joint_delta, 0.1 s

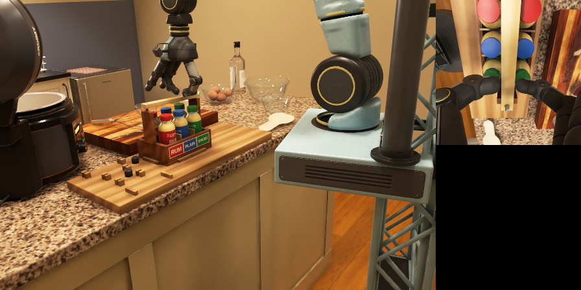R joints 15 9 8 124 1 45 10, 557 -57 206, 5 3 -100, 95 -31 4, 20, tips 0 -23 158, 30 121 161, 0 20 160, -30 120 161. Torso joints 550. Camera -44 982 470, 40 -85 -34, -91 -41 -5

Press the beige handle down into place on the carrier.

R473502506492477507549493t500503500i500504496m500495500r500504496
